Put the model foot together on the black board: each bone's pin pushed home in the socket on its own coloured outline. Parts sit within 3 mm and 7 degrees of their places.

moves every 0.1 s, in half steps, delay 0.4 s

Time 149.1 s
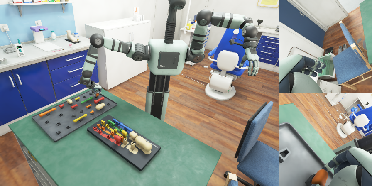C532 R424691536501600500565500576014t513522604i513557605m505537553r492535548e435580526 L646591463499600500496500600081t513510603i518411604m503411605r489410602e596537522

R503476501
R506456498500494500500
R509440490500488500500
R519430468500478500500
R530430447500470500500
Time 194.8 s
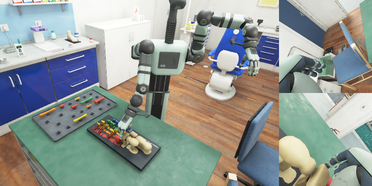C532 R486677417498600497437496422030t512511604i513568605m506538553r492536547e511574481 L647591463499600500496500600081t513510603i518411604m503411605r489410602e596537522

Rt502515498
hold
hold
R499502503
R499506503
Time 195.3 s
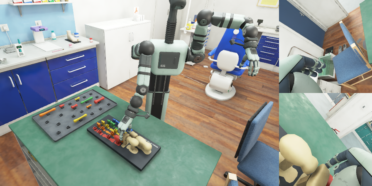C532 R486678417498600497437496423030t512511604i513568605m506538553r492536547e511575480 L647591463499600500496500600081t513510603i518411604m503411605r489410602e596537522

R501508502
R501506502t500511499i501488499
Rt500504500i500496500
Rt500499500i500501500
hold
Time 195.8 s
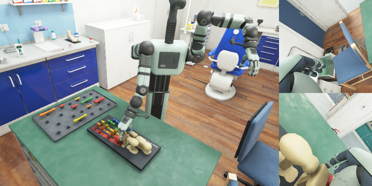C532 R486679417498600497437496423030t513510604i513568605m506538553r492536547e511576480 L647591463499600500496500600081t513510603i518411604m503411605r489410602e596537522

Rt500499500
Rt500499500i501500500
Rt500497500i500502500
Rt500495500i500505500m500499503r500499502
Rm500500505r500499504
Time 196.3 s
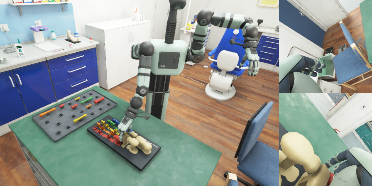C532 R486679417498600497437496422033t513509604i512571605m506538553r492536547e511576480 L647591463499600500496500600081t513510603i518411604m503411605r489410602e596537522

Ri500502500m500500505r500498505
Rm500500505r500499505
Rm500500504r500499504
Rm500499504r500500503
hold
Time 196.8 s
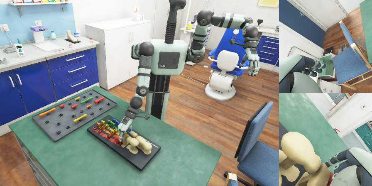C532 R486679417498600497437496422039t513505605i513575605m506537556r492535550e511576480 L647591463499600500496500600081t513510603i518411604m503411605r489410602e596537522

hold
R499490503
R499478503
R499466503
R499458503
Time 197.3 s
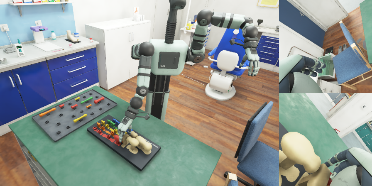C532 R486679417498600497437496422040t513504605i513575605m506536562r492534555e511576480 L647591463499600500496500600081t513510603i518411604m503411605r489410602e596537522

R501452502
R501454502
R499472503
hold
R498498501
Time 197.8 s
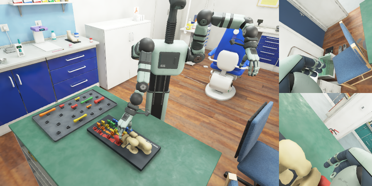C532 R486671417498600497437496423040t513504605i513575605m506536562r492534555e511569483 L647591463499600500496500600081t513510603i518411604m503411605r489410602e596537522

hold
B500499500
B495494500
B487485500
R494498507500500500500 B478475500
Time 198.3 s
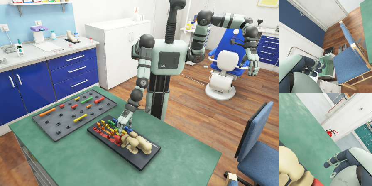C532 R486667417498600497437496422040t513504605i513575605m506536562r492534555e511567484 L647591463499600500496500600081t513510603i518411604m503411605r489410602e596537522

R489496511 B471465499
B465458499
B461454499
B460453499
B461454499
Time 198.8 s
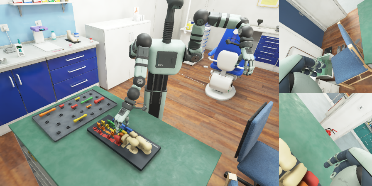C532 R474667427498600497437496423040t513504605i513575605m506536562r492534555e501566492 L635591472499600500497500600081t513510603i518411604m503411605r489410602e585537531

B464458499
B470464499
B477472500
B486483500
B494493500
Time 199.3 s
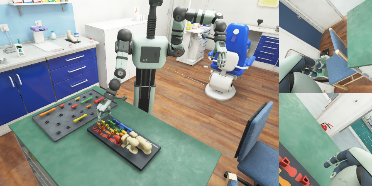C532 R450667445498600497437497423040t513504605i513575605m506536562r492534555e476567512 L610591490499600500497500600081t513510603i518411604m503411605r489410602e561537549

hold
hold
hold
hold
hold
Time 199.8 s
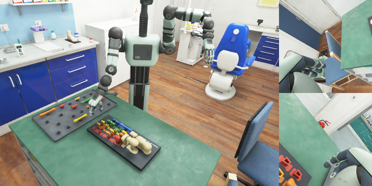C532 R441667451498600497437497423040t513504605i513575605m506536562r492534555e467567518 L602591496499600500497500600081t513510603i518411604m503411605r489410602e552537555

hold
hold
hold
hold
R487500521500488500500t500501500i500499500
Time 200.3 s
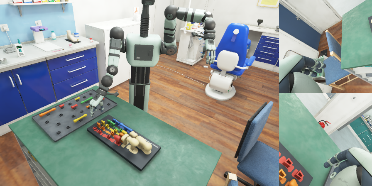C532 R442667452498600497436496423040t513504605i513575605m506536562r492534555e467567518 L602591497499600500497500600081t513510603i518411604m503411605r489410602e552537556

R471502540500476500500t500505500i500495500
R457504554500468500500t500508500i500492500
R453508560500464500500t500511500i500490500
R454510562500462500500t500510500i500489500
R453510560500462500500t500510500
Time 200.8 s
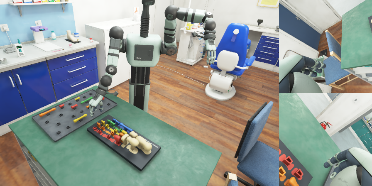C532 R439668455498600497443497418038t513505605i513574605m506536562r492534555e464564519 L603591496499600500497500600081t513510603i518411604m503411605r489410602e552537556

R453508560502462499500t500507500i500495500
R452508563502462499500t500503500i500496500
R453510565502462499500t500499500
R452510563500460500500t500504499i501493499m500500499
R452510563500460500500t500501500i500499500m499500500
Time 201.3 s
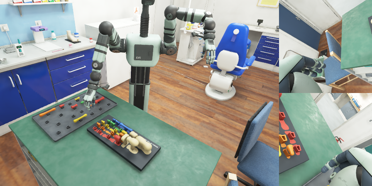C532 R427670470499600497474497403017t513519605i513560606m506536562r492534555e447560523 L603591496499600500497500600081t513510603i518411604m503411605r489410602e552537556

R454510562501460502500t500502500
R456510561503460501500m500500501
R457510563503462501500
R455510564501462502500
R454510562500460500500
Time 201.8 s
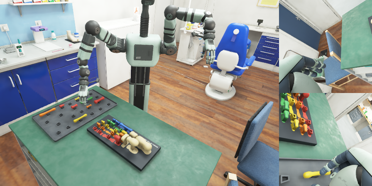C532 R413673488500600498514498401013t513521604i513557606m505536562r492534555e425562530 L602591496499600500497500600081t513510603i518411604m503411605r489410602e552537556

R454510562502460499500
R455510564503462501500
R457510563501462502500
R458508560500462500500
R458508560500462500500
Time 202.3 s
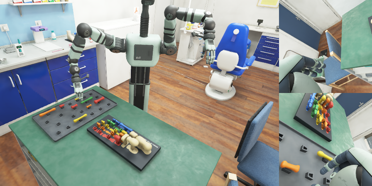C532 R402676503501600499545499411013t513521605i513557606m505536562r492534555e411569537 L602591496499600500497500600081t513510603i518411604m503411605r489410602e552537556

R461510557501466502500
R472518542501476502500
R486524523501488502500
R496516510
R501504502500498500500
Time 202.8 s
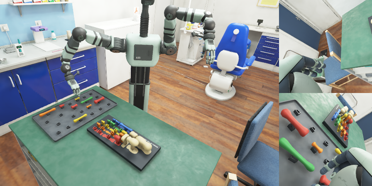C532 R390679520500600500574500433013t513521605i513557606m505536562r492534555e401577542 L602591496499600500497500600081t513510603i518411604m503411605r489410602e552537556

hold
hold
hold
hold
R503498503
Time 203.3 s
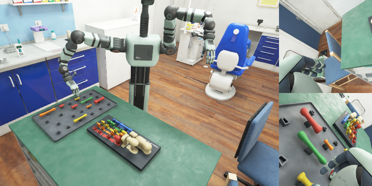C532 R388683521500600500577500436013t513521605i513557606m505536562r492534555e399581544 L602591496499600500497500600081t513510603i518411604m503411605r489410602e552537555

hold
hold
hold
R503510503500502500500
R504522505502502499500
R502528506
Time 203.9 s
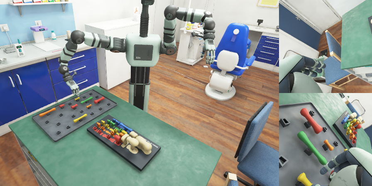C532 R388683522500600500577500436013t513521605i513557606m505536562r492534555e399581543 L602591496499600500497500600081t513510603i518411604m503411605r489410602e552537556

R502528504
R501524502
R501518502
R503510501
R503504503
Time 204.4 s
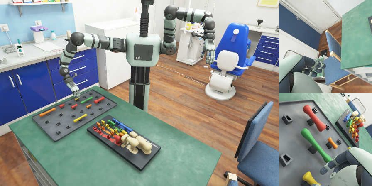C532 R389689522500600501576500435013t513522605i513557606m505536562r492534555e398585544 L602591496499600500497500600081t513510603i518411604m503411605r489410602e552537556

hold
hold
Rt500502500i500497500
Rt499505500i500494500
Ri500494500
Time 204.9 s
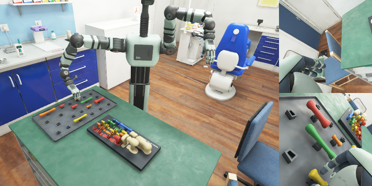C532 R389691522500600501576500435013t513521605i513557606m505536562r492534555e397587544 L602591496499600500497500600081t513510603i518411604m503411605r489410602e552537556

Rt500505500i501494500
Rt500505500i501494500
Rt500505500i501494500
Rt500503500i500495500
Rt501504499i501494498m500500499
Rt501508497i501490496m500500498r500500498
